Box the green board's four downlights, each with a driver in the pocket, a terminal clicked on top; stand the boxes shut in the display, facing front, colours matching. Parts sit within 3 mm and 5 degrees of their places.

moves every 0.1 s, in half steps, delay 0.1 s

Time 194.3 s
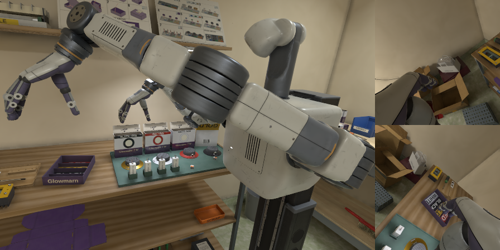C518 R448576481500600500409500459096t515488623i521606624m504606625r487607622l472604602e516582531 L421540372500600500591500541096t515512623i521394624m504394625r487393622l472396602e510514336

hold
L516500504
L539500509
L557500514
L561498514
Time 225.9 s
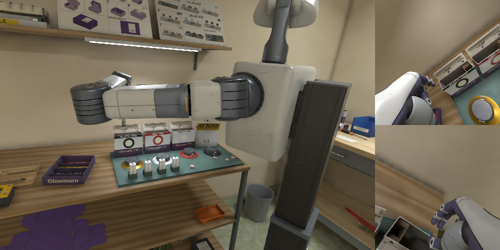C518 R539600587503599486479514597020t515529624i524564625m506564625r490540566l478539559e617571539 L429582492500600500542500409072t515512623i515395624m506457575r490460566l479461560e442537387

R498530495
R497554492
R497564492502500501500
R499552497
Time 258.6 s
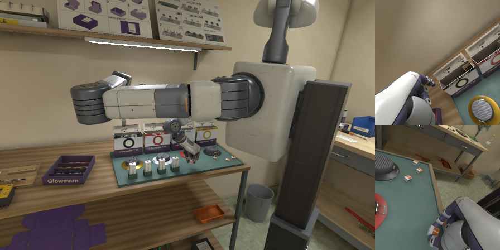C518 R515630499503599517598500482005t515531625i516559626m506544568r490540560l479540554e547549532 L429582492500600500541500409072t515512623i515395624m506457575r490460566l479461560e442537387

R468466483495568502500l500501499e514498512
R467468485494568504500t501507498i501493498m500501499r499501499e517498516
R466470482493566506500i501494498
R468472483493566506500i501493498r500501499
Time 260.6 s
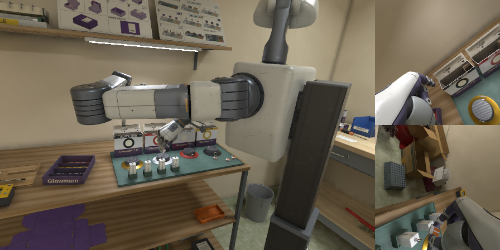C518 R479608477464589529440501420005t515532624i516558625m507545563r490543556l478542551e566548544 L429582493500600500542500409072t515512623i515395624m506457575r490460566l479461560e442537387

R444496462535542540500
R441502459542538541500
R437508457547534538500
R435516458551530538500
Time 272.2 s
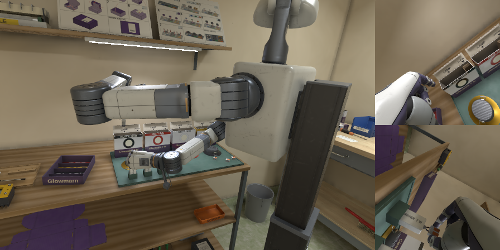C518 R448618468452521585413499451006t516531624i516559625m507545565r490542557l478542552e546587498 L429582492500600500542500409072t515512623i515395624m506457575r490460566l479461560e442537387

Rt500499500i500501500 L527532461504498502500i500516501
Rt500497500i500503500 L531536454506496502500t500488500i500511500
Rt500495500i500505500 L536540448507496503500t500491500i500511500
R502498496t500493500i499509500m500500502r500499504l500499502 L540544443509496504500t500491499i500512500
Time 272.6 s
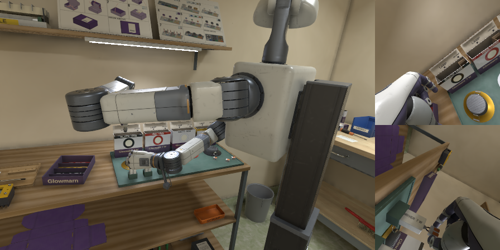C518 R447618468452521585413499451008t515529625i516560626m507545565r490542557l478542552e546587498 L433587486499600502543503410049t515499625i515413625m506457575r490460566l479461560e442540380

R514490476498500499500t500496500m500499507l501497503e514518486 L540546445509496504500t500490500i500511500
R534478460495500496500t500499500l501498504e531536476 L536546448509496504500t500490500i500512500
R564468474479502487500m499501504r500500502l501498503e551538501 L531544456507496503500t500490500i500508500
R586462511461508478500m499500502r500500502l500500502e560526537 L527540466507498503500t500491500i500506500
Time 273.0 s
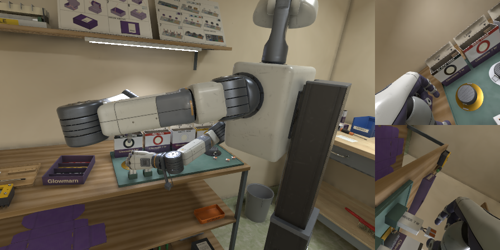C518 R450616464452523585413500451018t515524625i515569626m507544571r490541561l479539555e549590495 L440596476496600508545509411030t515487625i515427626m506457575r490460566l479461560e445545367

R594464545449512473500m500500502r500500502l500500502e563516558 L518540477504498502500t500490500i500504500
R591468563444518473500m500499503r500500502l500500502e563512558 L512538487502498501500t500499500
R585474571443522475500m500500502r500500502 L505526493t501486496i502517495m500500498r500500499l500500499
R582478570445528476500m500500501r500500502l500500502 Lt500495500i500501500m500499500r500500501
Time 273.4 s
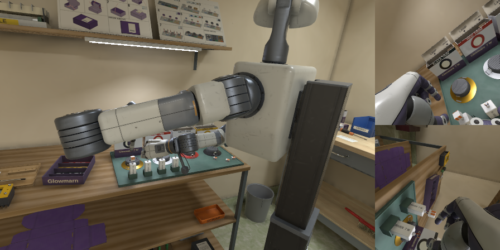C518 R468611469464555575410499457017t515524625i515570626m506544573r490541564l479539558e561594504 L444603470494599512546513412017t515477625i515434626m506457575r490460566l479461560e447548361

R581482567447532481500 Lt501485497i502512496m500500499r500500499
R580488565448536483500r500499501e568522508 Lt499502501i499492502m500500501r500500501l501500500
R578496564451542489500 Lt499503501
R574500562454546492500
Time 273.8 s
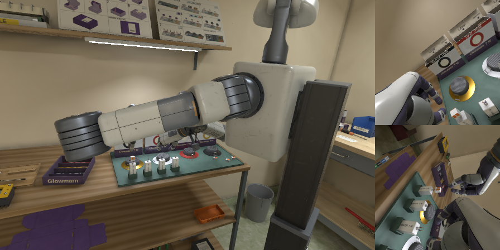C518 R484608481485582555403499476017t515524625i515570626m506544574r490541566l479539560e574597510 L444605470494599512547513413001t516466623i517444623m506457574r490460566l478461559e447549361

R572502562457550495500
R569504558460550499500
R568506556464552503500
R566506555470556505500
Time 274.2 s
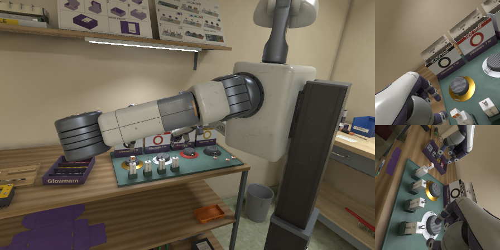C518 R499609491501596529400499508017t515524625i515570626m506544574r490540566l479539560e588601509 L444605470494599512547513412011t515472624i515435625m506457574r490460567l479461559e447549361

R567506553474558507500
R564506550477558508500
R563506547478560511500
R563508547482562512500
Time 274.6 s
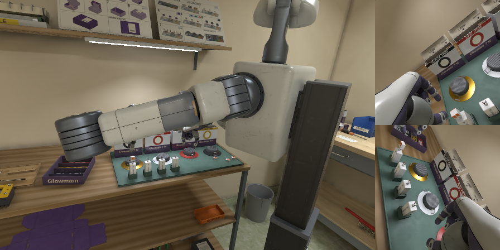C518 R513610501504600509411499545017t515524625i515570626m506544574r490540566l479539560e602604505 L444605470494599512547513412011t515472624i515435625m506457574r490460567l479461559e447549361

R563512547487562512500
R562514544489562511500e556506464
R560518544492562510500
R559520541494564510500
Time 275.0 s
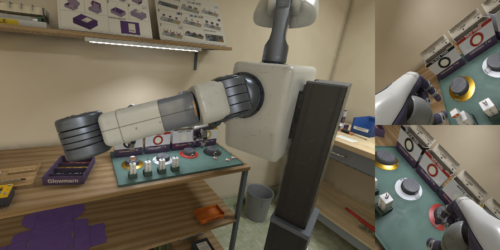C518 R525612509496600497437500578017t515524625i515570626m506544574r490540566l479539560e614606497 L444605470494599512547513412011t515472624i515435625m506457574r490460567l479461559e447549361

R557522540496564509500
R558522539497564507500
R558522539500564506500
R558522539500564506500e516504455
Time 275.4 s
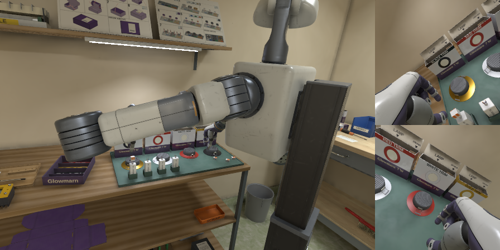C518 R536616517488599497476500597017t515524625i515570626m506544574r490540566l479539560e622607487 L444605470494599512547513412011t515472624i515435625m506457574r490460567l479461559e447549361

R559524541500564504500
R557526540501562503500
R549534533501552503500
R535538525502538501500
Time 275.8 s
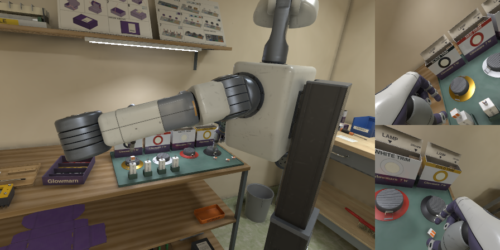C518 R548621525484599503518500598017t515524625i515570626m506544574r490540566l479539560e624608478 L444605470494599512547513412011t515472624i515435625m506457574r490460567l479461559e447549361

R520530515500522500500
hold
R502502501
hold
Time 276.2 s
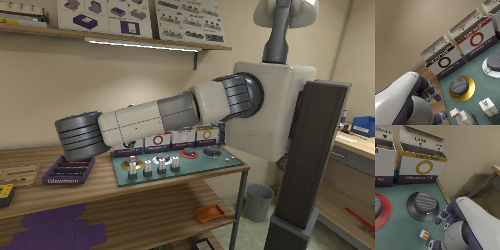C518 R553626529484599506536500593017t515524625i515570626m506544574r490540566l479539560e624609474 L444605470494599512547513412011t515472624i515435625m506457574r490460567l479461559e447549361

hold
R493530501500498500500e508498501 L512524496501488503500
R487558506500496500500 L523546492501476503500
R490568504 L522558494502480501500e509536510
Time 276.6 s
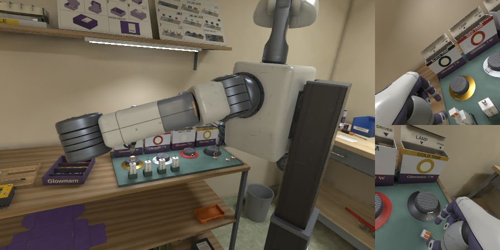C518 R552630529484599506535500594017t515524625i515570626m506544574r490540566l479539560e625608474 L446607469493599512550514415011t515472624i515435625m506457574r490460567l479461559e447550361

R495556502 L510550497502490501500
R498532499 L501532498
hold
hold
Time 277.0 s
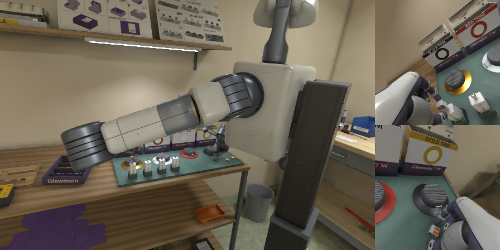C518 R551639529484599506534500594017t515524625i515570626m506544574r490540566l479539560e626608472 L447616469492599512556515419011t515472624i515435625m506457574r490460567l479461559e449556362

hold
Rt500506500i500494500 Lt500494500i500505500
hold
Rt500505500i500494500 Lt500494500i500506500
Rt500505500i501494500 Lt500495500i500506500
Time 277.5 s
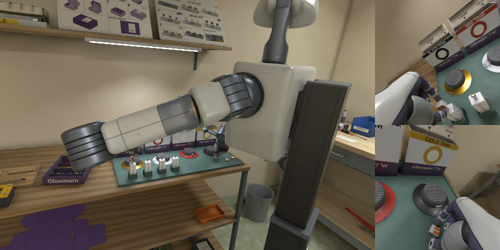C518 R551639529484599506534500594011t515528625i515566626m506544574r490540566l479539560e626608472 L447616469492599512556515419005t515468625i516438626m506457574r490460567l479461559e449556362

Rt500504500i501494500 Lt500495500i501506500
Rt500505500i501494500 Lt501497499i501504499r500500499
Rt500503499i500496499 Lt501492497i502509497m500500498r500500498l500500499
R500502500t500509497i501491497m500500498r500500498l500501498 Lt501487495i502513494m500500497r500500497l500500497
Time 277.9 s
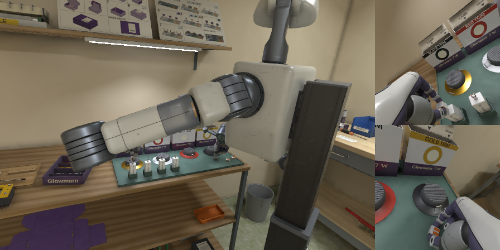C518 R551639529484599506534500594005t515532625i516561626m506544574r490540566l479539560e626608472 L447615469491599512556515419001t515465625i516442626m506457574r490460566l479461559e449556362

Rt501514495i502486494m500500497r500500497l501500497 Lt501485494i502514494m500500497r500500497
Rt501515495i502486495m500500497r500500497l501501497 Lt501484495i502514495m500500497r500500497l501500497
R500496500t501516495i502485495m500500497r500500497l501501497 L500500500500502500500m500500497r500500497
R500480500m500500497r500500497 L500500500500512500500t502485495m500500497r500500497l501499498
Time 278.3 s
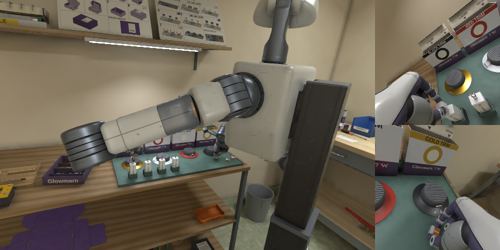C518 R551639529484599506534500594004t515533624i516559625m506544572r490540563l479539557e626608472 L447616469492599512556515419000t515464624i516443625m506456571r490460563l479460556e449556362

R496460498500496500500m500500497r500500497l500500498 L498500499500520500500m500500497r500500497l500500498
R485448490501476498500t502515495m500500497r500500497l500500498 L498506499500516500500
R471444480501452498500e518490546 L498510499m500500497r500499497l500500498
R460450471500436496500m500500497r500501497l500501498e522486558 L500510500
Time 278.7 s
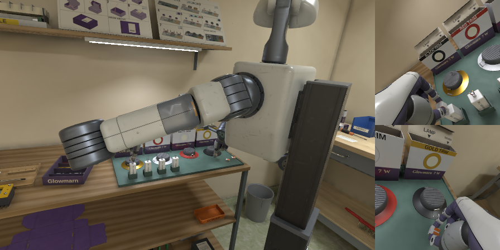C518 R550633529484599505529500596004t515533624i516560626m507544568r490540560l479540554e626608474 L447616469493599513548515414000t515464624i516442626m506456568r490460560l479460554e449554361

R453456468500432496500e514486562 Li503515494m500500497l500499498
R449464466500432494500m500500497l500501498e502488559
R448466464501434492500e495488561 Lm500499498r499499499l500499499
R456472469501444492500m500501498r500501499l500501499e489490554
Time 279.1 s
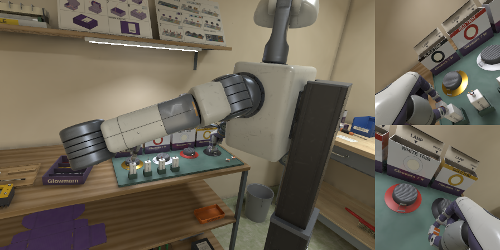C518 R541624522487599499486499599004t515533624i516560626m507544565r490541557l478541552e629606485 L447616469492599513548515413000t515463624i517442626m507456564r490459557l479459552e449554361

R467478476503456493500e486492544
R479490487502474496500 Lt502487496m500500499r500498499l500499500
R491496494r499502499
hold
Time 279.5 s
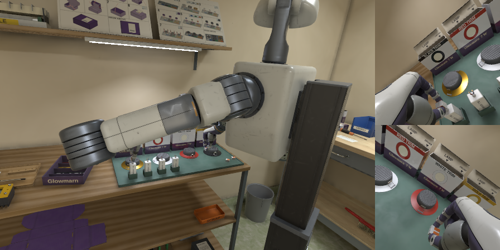C518 R535619517493600497456499590004t515533624i516560626m507545563r490542556l478542551e626604494 L447616469492599513548515413000t515463624i517442626m507455563r490458556l478458551e449554361

hold
L499514497t504477491i504525489m500500501r500500501l501501501
L499522497t505466482i506535480
L499528497498498499500t506464481i508537479
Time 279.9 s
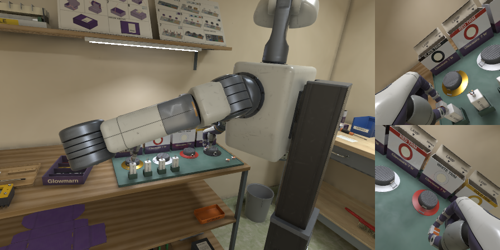C518 R535619517492600497455499589004t515533624i516560626m507545563r490543556l478542551e627604494 L447616469492599513547515413000t515463624i516442625m507455563r490457556l478458551e449554361

L499534497i508537478r500500499l500500499
L498536495497496497500t505465481m500500499
L498536495
hold
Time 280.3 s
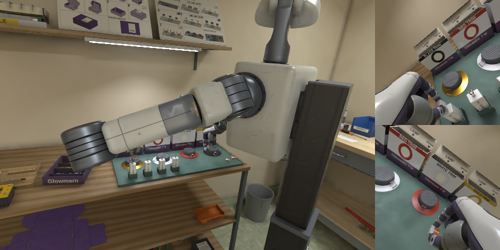C518 R535619517492600497455499590004t515533624i516560626m507545563r490543556l478542551e627604494 L447617469492599514548516414000t514461623i516441626m507455563r490457556l478459551e449555361

hold
L497522497496500498500
L497512497496502498500
L499506497
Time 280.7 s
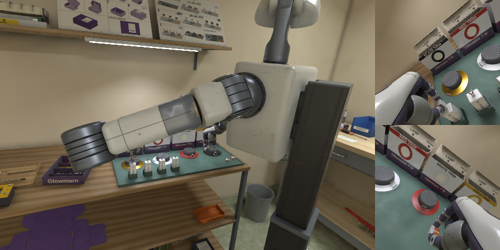C518 R535619517492600497455499590004t515533624i516560626m507545563r490543556l478542551e627604494 L447617469492599514548516414000t514460623i516441626m507455562r490457556l478459551e449555361

L499502497
L501502498498500499500
hold
L500504500
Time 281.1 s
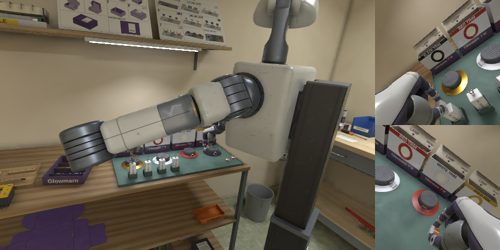C518 R535619517492600497455499590004t515533624i516560626m507545563r490543556l478542551e626604494 L447617469493599513548515413000t514461623i516441626m507455562r490457556l478459551e449555360

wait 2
L498502499t503482493i504521492
L498500499t500499500i500501500
L500496500t500502500i499498500
L502494501500502500500t499504499i497496499
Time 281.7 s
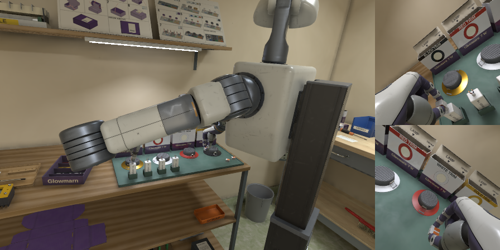C518 R535619517492600497455499590004t515533624i516560626m507545563r490543556l478542551e626604494 L447616469493599513548515413000t515462623i519440626m507455562r490457556l478459551e449555361

Li499497499
L500496500t500502500i499498500
Lt500503501i499500500m500501504r500502502l500501502
Lt500503501m500502507r500503504l501502505
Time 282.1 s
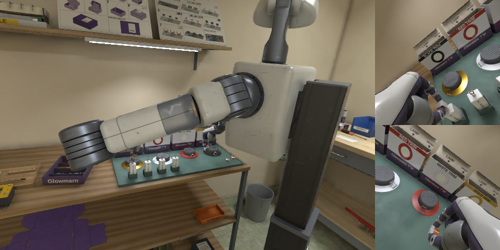C518 R535619517492600497455500590004t515533624i516560626m507545563r490543556l478542551e627604494 L447616469493599513547515413005t514465623i516436626m507455562r490457556l478459551e449554360

Lm500501505r500502506l500501504
Lt501497501i501506500m500500508r500501508l501501507
Lt501497501r500500506
Lt501497501i501506500
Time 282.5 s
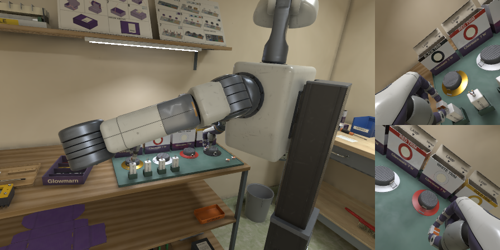C518 R535619517492600497455499590004t515533624i516560626m507545563r490543556l478542551e627604494 L447615469493599513547515413005t514467624i516438626m507457570r490460563l478461556e449554360

Lt500498500i500503500
Lt500495498i500506498l500500499
Lt501489496i501511496m500500497r500500497l500500497
Lt502485495i503514494
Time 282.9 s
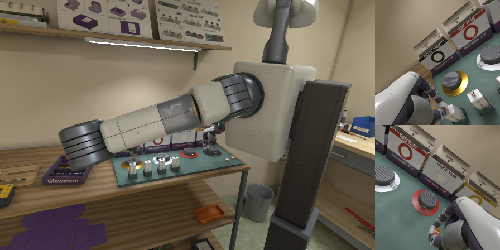C518 R535619517492600497455499590004t515533624i516560626m507545563r490543556l478542551e627604494 L447615469493599513547515413001t515465625i516442626m507457574r490460566l479461560e449554360

Lm500500497r500500497l501500497
R487498490500488500500 L500492500i502513495m500500497r500500497l501499497
R463492474501466498500 L500478500m500500497r500500497
R443488460504446495500 L499462502i501514495m500500497r500500497l500500498e492474499
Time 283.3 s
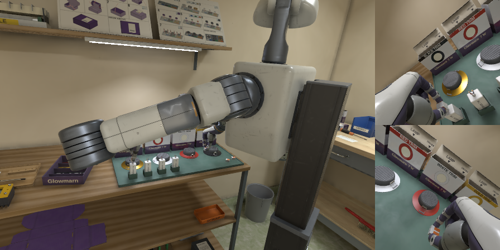C518 R534619517492600497454499589004t515533624i516560626m507545563r490543556l478542551e626604494 L447615469493599513547515413000t515464624i517443625m507457570r490460562l479461556e449554360

R435488452505438493500 L500450504m500500497r500500497l500500498e491472501
R435490452507436492500 L499442508
R437490453512436492500 L498434510m500500497r500499498l500499498
R438488451516436492500 L498432527
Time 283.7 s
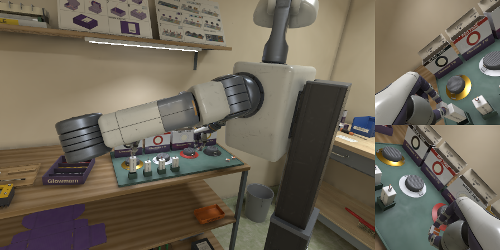C518 R522617508498600498424500565004t515533624i516560626m507545563r490543556l478542551e618603502 L447607469493599513547515413000t515464624i516443625m507456567r490460559l479460553e447550360

R440488450519440490500 L497440550
R440488450525442491500 L497448572m500499498r499499499l500499499
R440490452529442492500 L495456582
R440490450535446495500 L494460584
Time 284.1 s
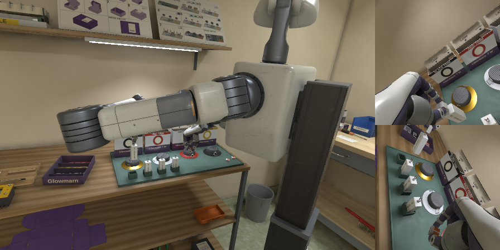C518 R511615499503599512404500528004t515533624i516560626m507545563r490543556l478542551e604602509 L447595478493599513547515413000t515464624i516443625m507456564r490459557l478459552e445546368

R441490448539450499500 L495464587t501485495r500499499e491486587
R442490446545454501500 L495464587
R442490446548458504500 L497466587
R442492446551462508500 L494468588
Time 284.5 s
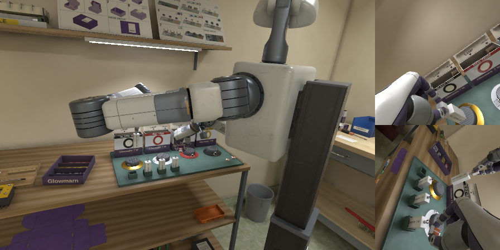C518 R499613491497592538400500494004t515533624i516560626m507545563r490543556l478542551e590600512 L446587495493599513547514413000t515464624i516443625m507455563r490458556l478458551e443544385

R444494447553466513500 L494468588
R444494447556470516500 L493470588
R444494447557476519500e445492482 L493470586
R440496450558480521500e442492479 L489478580
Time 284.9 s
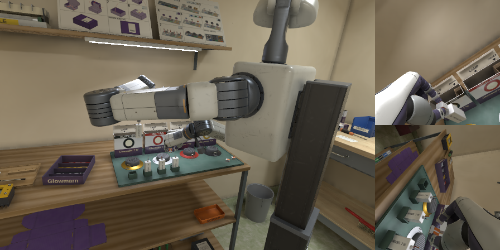C518 R487611482480573566405500470004t515533624i516560626m507545563r490543556l478542551e578599509 L445581512493599513547514413000t514464624i516443625m507455563r490458556l478458551e445542402

R437500453559484524500e444492473 L485486569
R432508466557488525500e449492473 L482498555
R431516483554490526500e453488477 L483504543
R441524497542494519500 L485510533
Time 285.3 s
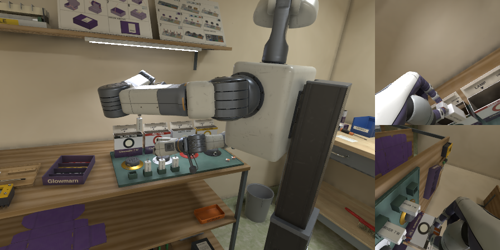C518 R474609474463538585408501460004t515533624i516560626m507545563r490543556l478542551e567597504 L443578526493599512547514413000t514464624i516443625m507455563r490458556l478458551e449540415

R459532505523496512500 L488514525
R478530506 L493514517
hold
R500506500498500499500
